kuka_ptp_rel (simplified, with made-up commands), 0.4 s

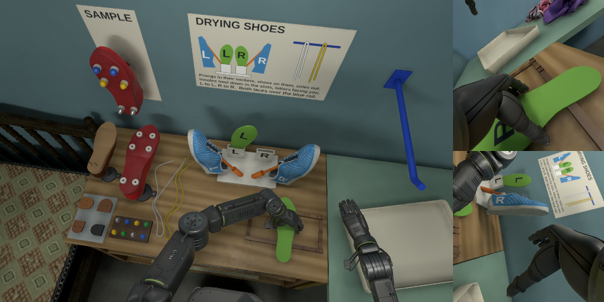R joints -25 54 24 130 47 -39 -20, 469 -369 961, 60 -24 -76, 71 60 37, 81, tips 13 -11 103, 18 88 105, 4 90 105, -11 90 102, -24 88 86. L joints 61 -7 -86 53 95 -54 -41, 443 -188 779, -19 1 -98, 4 100 0, 81, tips 13 10 103, 17 -87 105, 4 -90 105, -10 -90 102, -23 -88 85. Torso joints 709. Base. Camera 141 18 1953, 47 6 -88, 14 -99 1

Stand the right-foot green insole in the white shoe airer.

L: GRIP(60.8)
L: SET_thumb({thumb_x -0.1, thumb_y -15.2, thumb_z 1.5})
L: SET_index({index_x 0.4, index_y 13.0, index_z 1.3})
L: SET_middle({middle_x -0.1, middle_y 11.6, middle_z -0.8})
L: SET_ring({ring_x 0.0, ring_y 12.3, ring_z 0.1})
L: SET_little({little_x -0.1, little_y 8.8, little_z 3.6})
